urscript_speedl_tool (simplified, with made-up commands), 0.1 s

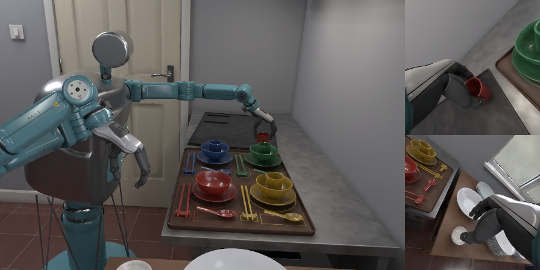R -161 351 666, 0 100 0, 93 0 -37, 48, tips 15 15 124, 21 78 126, 4 78 125. L 302 493 1386, 0 100 0, -100 0 4, 49, tips 15 -14 125, 21 -77 125, 4 -77 125. Base. Camera 553, 1 34 94, 100 -3 0

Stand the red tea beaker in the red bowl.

right: speedl(in_tool([0.000, 0.000, 0.000, 0.00, 0.00, 0.00]), a=5)
right: rq_move(127)
right: set_thumb([0.000, 0.000, 0.000])
right: set_index([0.000, 0.000, 0.000])
right: set_middle([0.000, 0.000, 0.000])
left: speedl(in_tool([0.000, 0.000, 0.000, 0.00, 0.00, 0.00]), a=5)
left: rq_move(168)
left: set_thumb([0.000, 0.000, 0.000])
left: set_index([0.000, 0.000, 0.000])
left: set_middle([0.000, 0.015, -0.005])
set_base([0.000, 0.000, 0.00])
